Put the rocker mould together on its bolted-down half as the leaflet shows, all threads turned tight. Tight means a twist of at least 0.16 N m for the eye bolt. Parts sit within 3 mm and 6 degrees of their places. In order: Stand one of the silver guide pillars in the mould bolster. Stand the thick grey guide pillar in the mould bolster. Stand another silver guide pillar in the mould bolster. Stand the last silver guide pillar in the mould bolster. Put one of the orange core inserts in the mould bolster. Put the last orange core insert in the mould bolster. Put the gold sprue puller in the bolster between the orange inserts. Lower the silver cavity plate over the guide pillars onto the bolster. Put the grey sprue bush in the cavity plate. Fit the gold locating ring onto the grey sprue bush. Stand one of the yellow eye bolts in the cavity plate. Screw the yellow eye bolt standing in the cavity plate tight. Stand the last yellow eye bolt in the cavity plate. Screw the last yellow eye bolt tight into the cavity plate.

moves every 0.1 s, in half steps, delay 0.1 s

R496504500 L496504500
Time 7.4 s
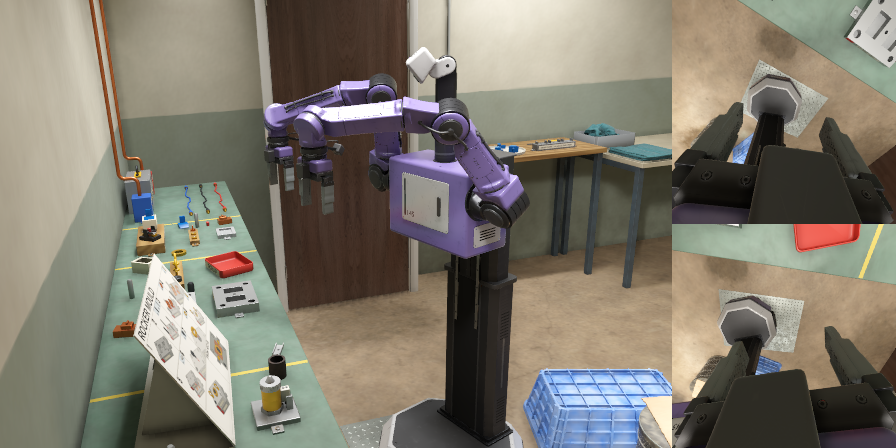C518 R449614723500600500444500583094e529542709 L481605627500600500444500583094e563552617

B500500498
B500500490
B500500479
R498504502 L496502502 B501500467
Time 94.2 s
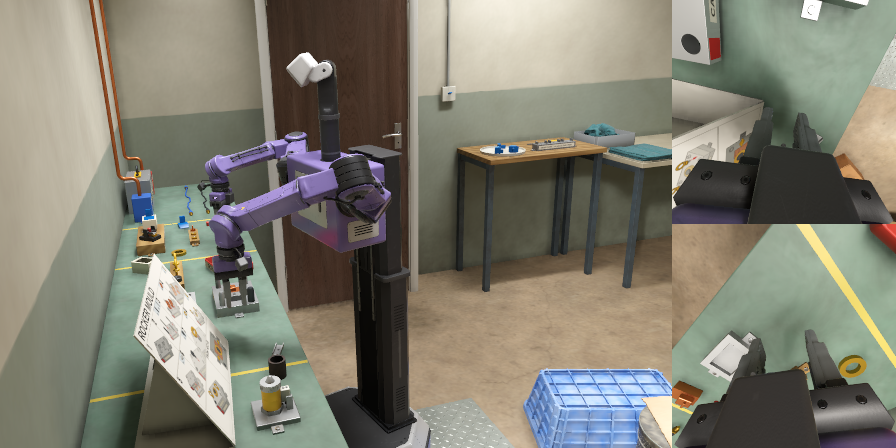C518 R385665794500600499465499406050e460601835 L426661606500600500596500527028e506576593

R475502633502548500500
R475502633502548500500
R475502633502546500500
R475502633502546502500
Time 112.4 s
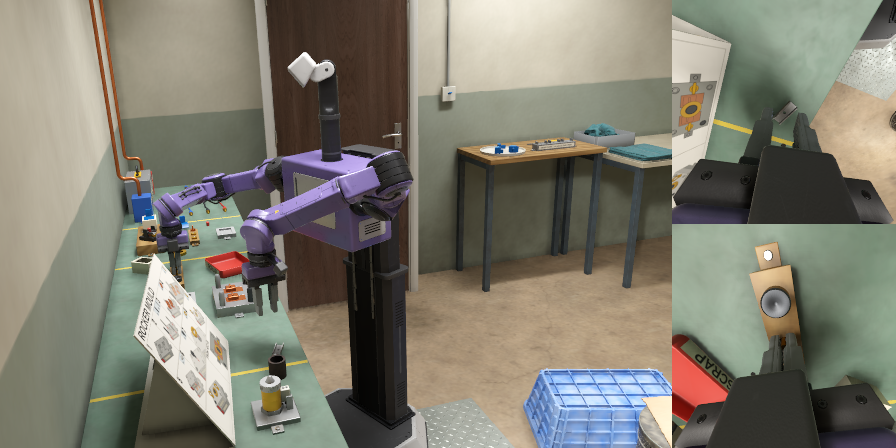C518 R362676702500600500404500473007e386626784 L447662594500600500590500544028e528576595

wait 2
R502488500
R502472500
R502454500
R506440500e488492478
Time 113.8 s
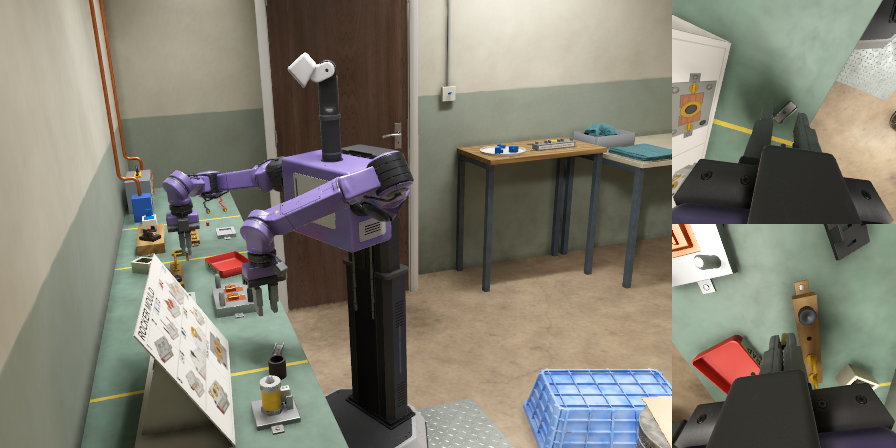C518 R376656691500600500404500473007e381621774 L447662594500600500590500544028e528576595

hold
hold
hold
B500500498
B500500489
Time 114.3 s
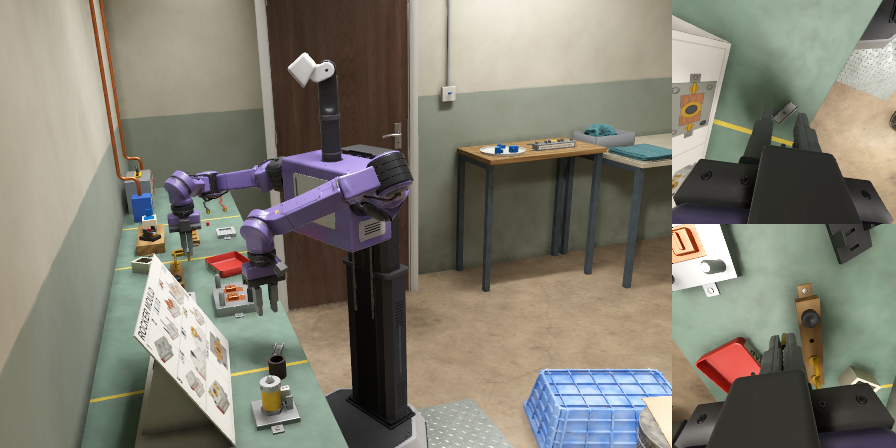C518 R376657690500600500404500473007e381621774 L447662594500600500590500543028e528576595

B500500472
R502500504 L502500504 B500500454
R502500508 B500500444
L503498508 B501500443
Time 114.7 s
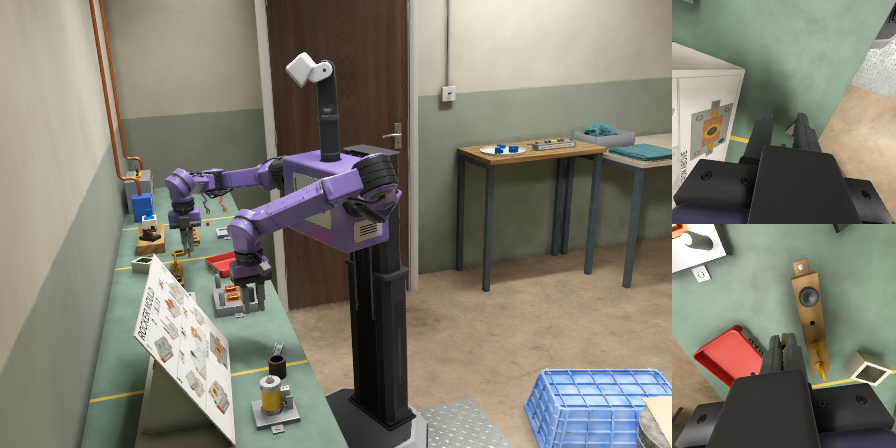C518 R374657705500600500401500485007e389621788 L434662601500600500594500533028e515576593

B501500453
B500500471
R497506493 L498508492
R503502493 L507504494
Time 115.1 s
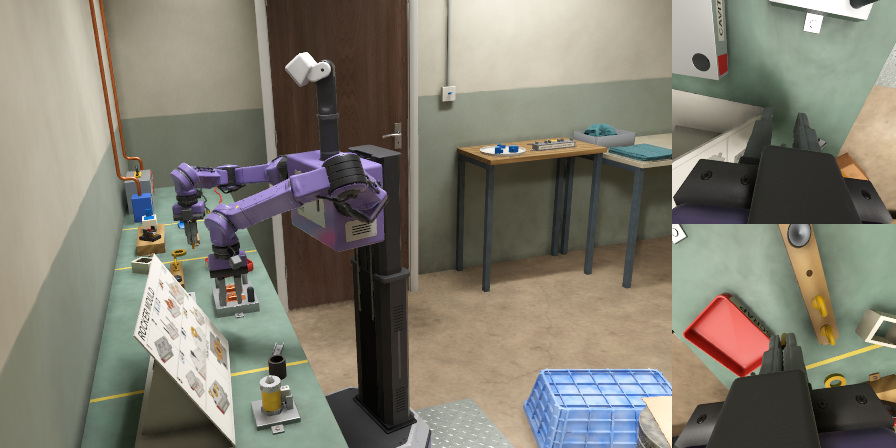C518 R373657717500600500400500494007e396621798 L422662609501600499597500524028e502576593

R508498500
hold
hold
L500502500
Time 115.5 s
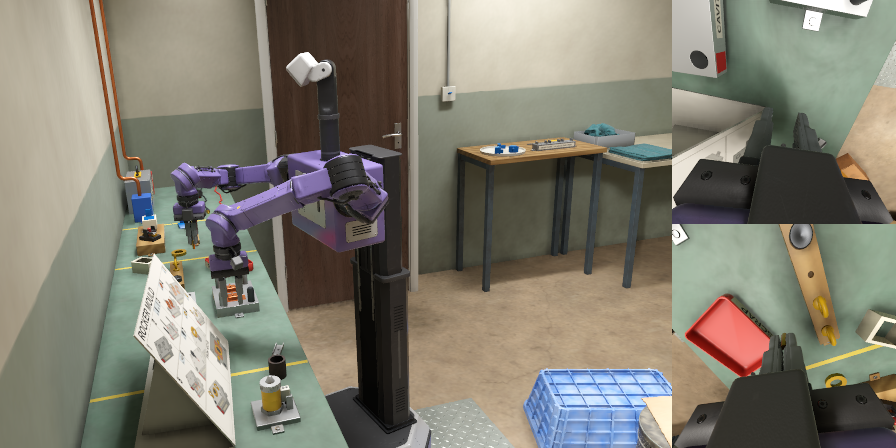C518 R374656717500600500400500494007e395621798 L423661609500600499597500524028e503576593

hold
hold
hold
hold
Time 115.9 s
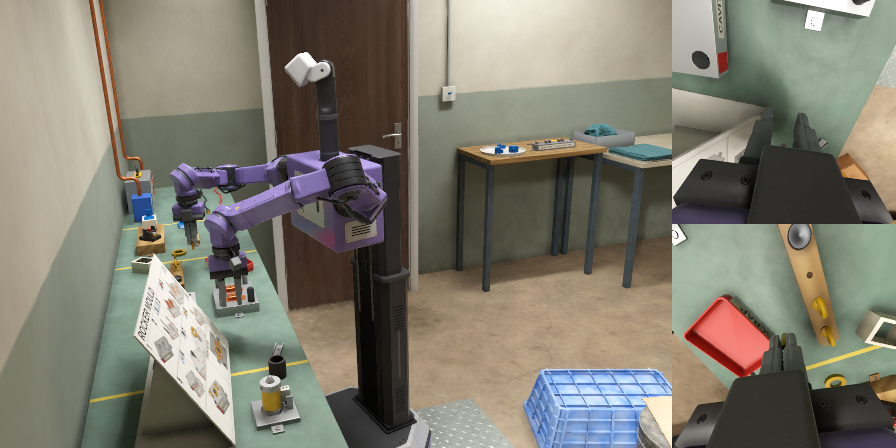C518 R373657717500600500400500494007e395621798 L423662608500600500597500524028e502576593

hold
hold
B500500502
B500500512
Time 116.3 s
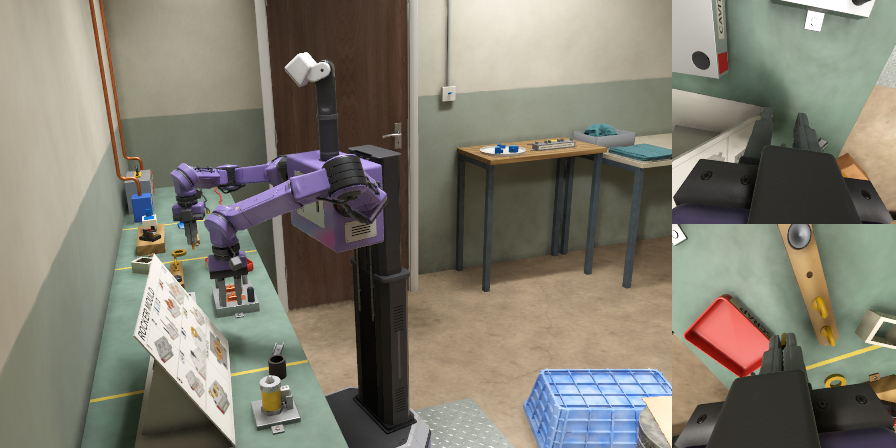C518 R373657717500600500400500494007e395621798 L423662608500600500597500524028e502576593

B500500528
B500500545
R501502496 L504502497 B499500559
R501502494 L503504495 B499500570
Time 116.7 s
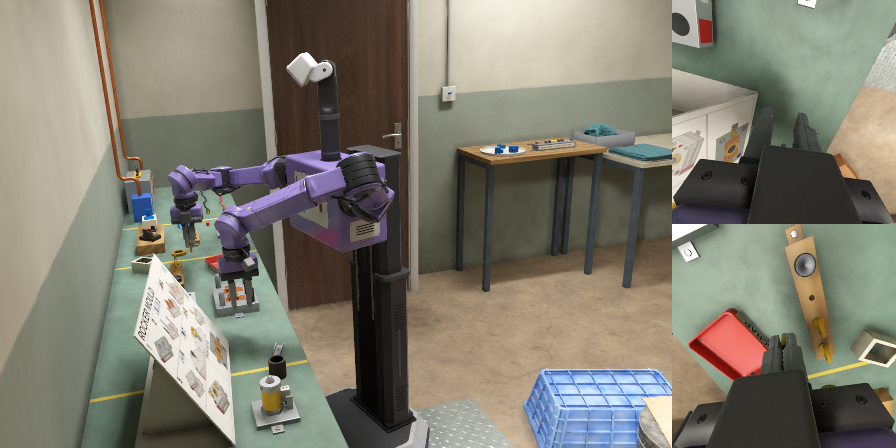C518 R374657703500600500401500483007e387621785 L435662600500600499594500535028e516576593

B500500573
L512498505 B500500572
B499500568
B499500560
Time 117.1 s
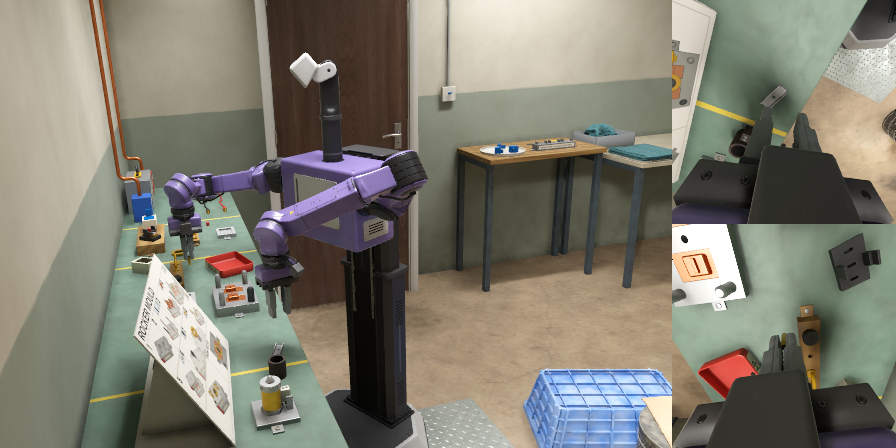C518 R381656676500600500407500463007e375621759 L463661589500600499585500553028e543576599

B500500548
L502500500 B499500534
B500500516
R499502506 L497502503
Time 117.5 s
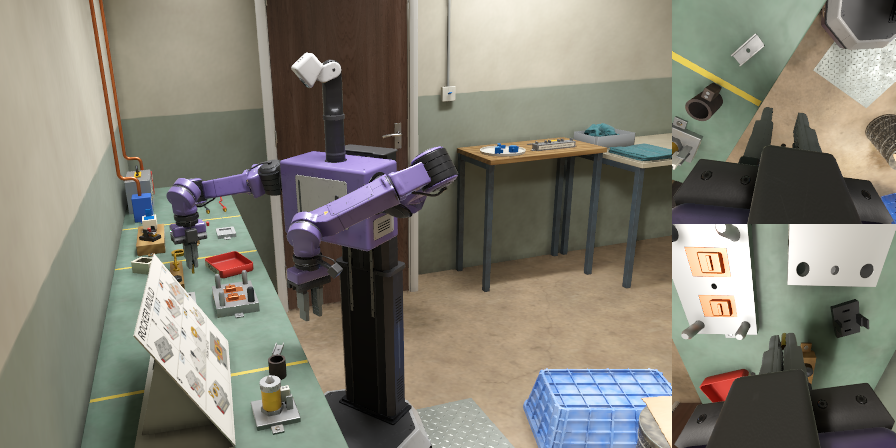C518 R386656663500600500412500453007e372621745 L477662585500600500578500562028e556576604

hold
hold
hold
hold
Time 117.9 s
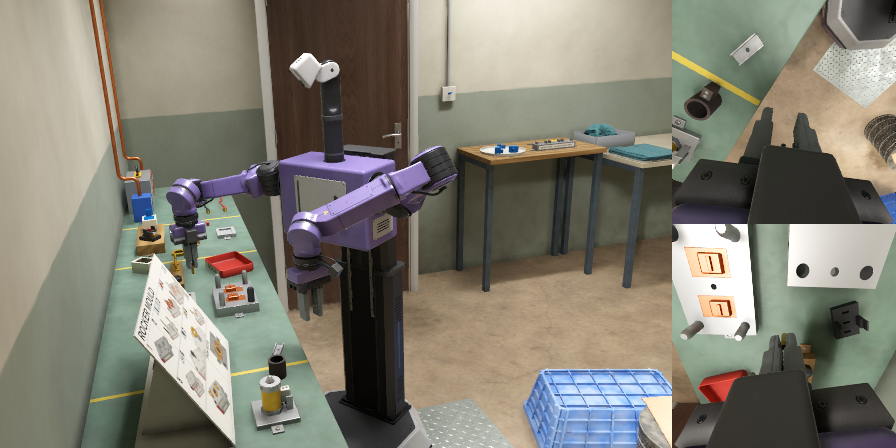C518 R385656664500600500412500453007e372621746 L476661585500600499578500562028e555576604

hold
hold
hold
hold
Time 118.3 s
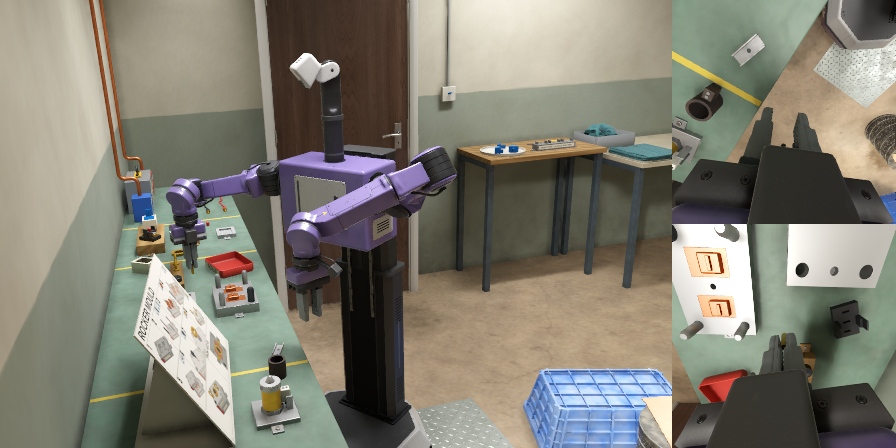C518 R385657664500600500412500453007e372621747 L475662585500600500579500562028e555576604

hold
hold
B500500498
B500500486
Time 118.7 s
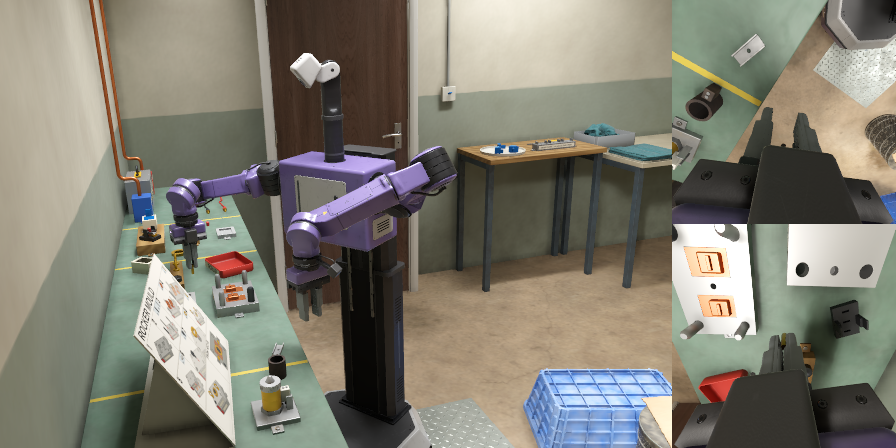C518 R385657664500600500412500453007e372621747 L475662585500600500579500562028e554576604

B500500467
R501500504 L499500504 B500500450
R495502505 B500500443
B499500445
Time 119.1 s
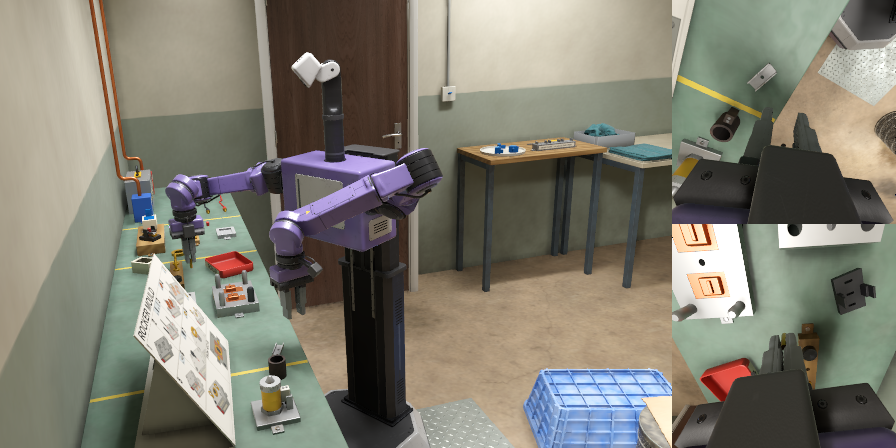C518 R379657679500600500406500465007e376621763 L458662589500600500586500551028e539576598

L504500504 B499500456
B499500473
R506498496 L508502498
R502504488 L504508492
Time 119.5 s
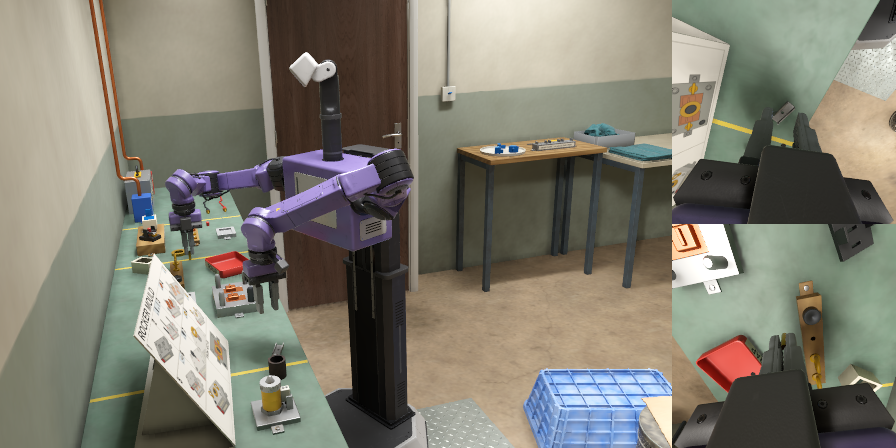C518 R376656692500600499404500473007e382621775 L447661595500600499590500543028e528576595

hold
R506498500
hold
hold
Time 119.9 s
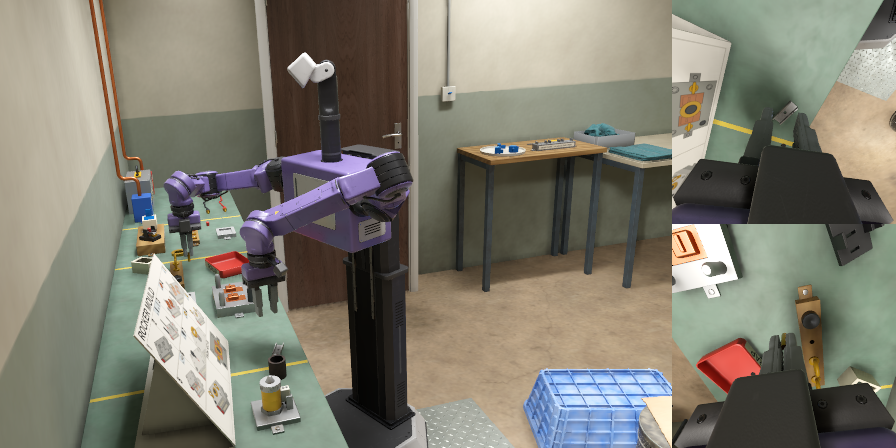C518 R377657690500600500404500473007e381621774 L447662594500600500590500544028e528576595

hold
hold
hold
R504500502
